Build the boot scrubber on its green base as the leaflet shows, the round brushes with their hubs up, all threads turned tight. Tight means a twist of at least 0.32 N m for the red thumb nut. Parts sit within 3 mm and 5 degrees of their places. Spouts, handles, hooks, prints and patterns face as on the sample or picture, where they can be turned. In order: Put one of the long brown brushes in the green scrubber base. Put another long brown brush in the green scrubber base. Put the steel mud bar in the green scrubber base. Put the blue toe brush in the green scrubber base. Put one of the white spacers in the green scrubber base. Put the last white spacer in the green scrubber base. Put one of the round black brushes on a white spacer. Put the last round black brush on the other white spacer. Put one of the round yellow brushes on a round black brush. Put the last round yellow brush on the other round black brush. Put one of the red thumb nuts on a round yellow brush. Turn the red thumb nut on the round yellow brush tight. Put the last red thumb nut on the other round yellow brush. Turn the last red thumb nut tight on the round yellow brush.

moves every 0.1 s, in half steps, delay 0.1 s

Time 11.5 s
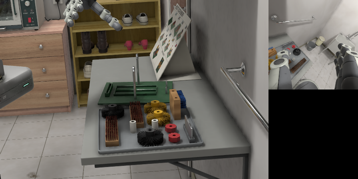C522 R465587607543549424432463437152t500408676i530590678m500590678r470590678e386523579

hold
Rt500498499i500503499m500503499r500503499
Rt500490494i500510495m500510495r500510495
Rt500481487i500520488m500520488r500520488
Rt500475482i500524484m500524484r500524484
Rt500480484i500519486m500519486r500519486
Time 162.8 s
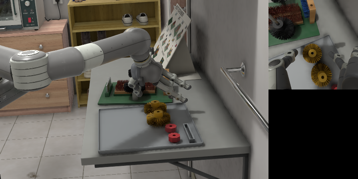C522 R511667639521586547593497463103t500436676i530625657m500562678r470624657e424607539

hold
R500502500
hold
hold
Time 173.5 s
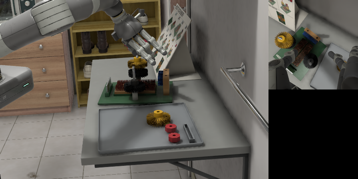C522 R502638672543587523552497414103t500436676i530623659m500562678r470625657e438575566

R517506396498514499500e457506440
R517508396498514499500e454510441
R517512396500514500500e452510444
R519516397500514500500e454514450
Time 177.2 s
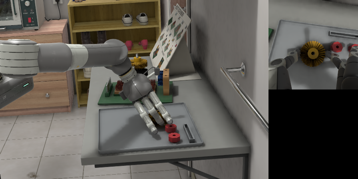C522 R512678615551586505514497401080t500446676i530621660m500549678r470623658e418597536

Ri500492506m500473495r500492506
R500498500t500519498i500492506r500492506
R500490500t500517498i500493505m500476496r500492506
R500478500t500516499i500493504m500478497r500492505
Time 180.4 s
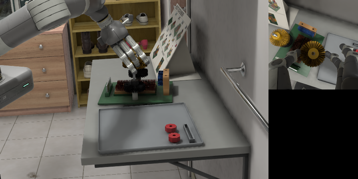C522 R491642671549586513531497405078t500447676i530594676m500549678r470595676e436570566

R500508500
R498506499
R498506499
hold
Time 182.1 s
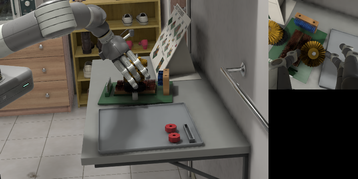C522 R491656671549586513531496405078t500447676i530594676m500549678r470595676e440577567

Rt500510499m500484498
Rt500501500m500499500
Rt500498500m500501500
Rt500497500m500502500
Rt500496501m500503500
Rt500496501i500502499m500504500r500502499
Rt500496501i500506498m500505500r500505497
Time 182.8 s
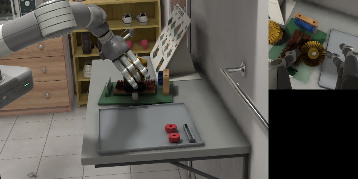C522 R491656671549586513531496405086t500443677i530594676m500552678r470595676e440577567

Rt500494500i500515492m500510500r500516491
Rt500494499i500517490m500508500r500520488
Ri500516490r500519488
Rt500498499i500513491r500514490
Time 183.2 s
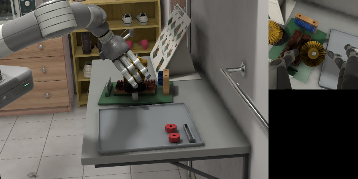C522 R491656671549586513531496405100t500438677i530610668m500561678r470612666e440577567

Ri500510492r500509493
Ri500508493
R500496500t500500499
R499486502t500499500r500502499
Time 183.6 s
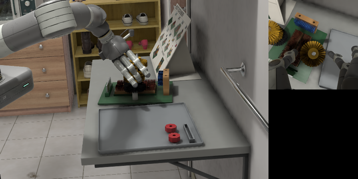C522 R491656671549586513531496405102t500436676i530622659m500562678r470623658e440577567

R499470502i500502499
R500452500
R500450500
R498462499
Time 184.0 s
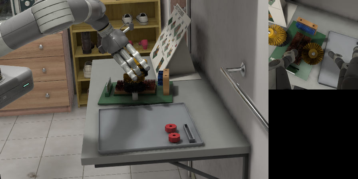C522 R491648671550586513531496405103t500435676i530625656m500562678r470624658e438574567

R500480500
hold
hold
R500500500
hold
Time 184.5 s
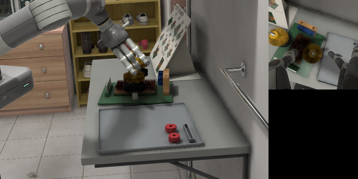C522 R491644671549586513531496405103t500435676i530625657m500562678r470624658e437571567

R500496500t500509500m500492500
R500488500499498502500t500513500m500488500
R500478500495492502500m500488500
R501470498490484502500m500488500
R503466493487478505500t500504500m500488500e489482500
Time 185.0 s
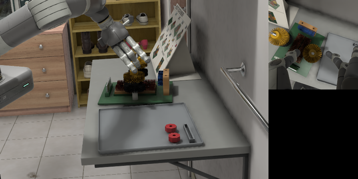C522 R491642671548587513534495406083t500445676i530625657m500552678r470624658e436569567

R506464485484474506500t500504500m500488500e488482497
R510470476484470506500t500511500m500490500
R513476471484470506500t500512500m500495500
R516482463484470506500t500512500m500496500
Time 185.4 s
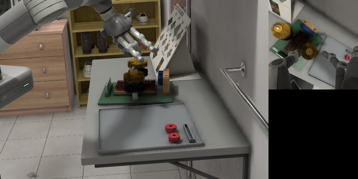C522 R492635668543590512552486416064t500450676i530625657m500538678r470624658e433565566

R520490454483470508500t500502499i500499501m500495499
R523500447483470508500t500506499i500497503m500486497r500498501
R526508440484468506500t500502500i500499500m500497500r500501499
R528514431486468507500t500510499i500498502m500491498r500499500e486512472
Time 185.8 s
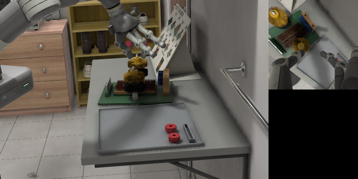C522 R496633658535593509571480432048t500460675i530624658m500531677r470623659e429563563

R532522422488468508500t500502500i500502498m500507501r500505496e488518468
R533530419488468508500m500507501e489518471
R533534419488470508500r500505496e489516475
R533536420489470506500i500503497r500504496e492516479
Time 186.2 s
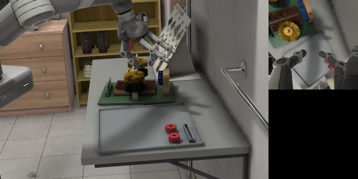C522 R503637642528596508587479455043t500465675i530623659m500531677r470621660e426566556

R534534423489470506500r500502498e495516482
R533536420490472507500e496518485
R534540417490472507500e497520486
R534542417490470507500e501522487
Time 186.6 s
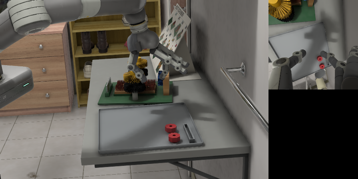C522 R510645624521598506596481477047t500464675i530622659m500535678r470624657e425570552

R533544419492470508500e506522492
R530546426492468508500e510520498
R528544436492466508500e514522502
R522540449492466508500e517522505
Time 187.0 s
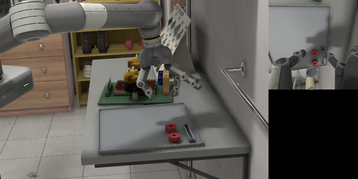C522 R518655606513599505599487502047t500464675i530622659m500535678r470624657e426575550

R518538458492468508500e519518511
R514536469492468508500e520516513
R509534480494470508500
R505526489497476507500
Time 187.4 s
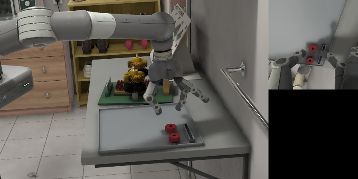C522 R522664597506600502596494528047t500464675i530622659m500535678r470624657e430580552

R502518495498484504500
R501510498497490501500
hold
R499500502500500500500
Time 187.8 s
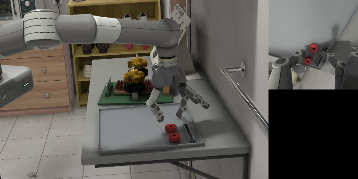C522 R522669595502600501591498541047t500464675i530622659m500535678r470624657e433581554

hold
R500500500
R500504500
R500510500
R499518502
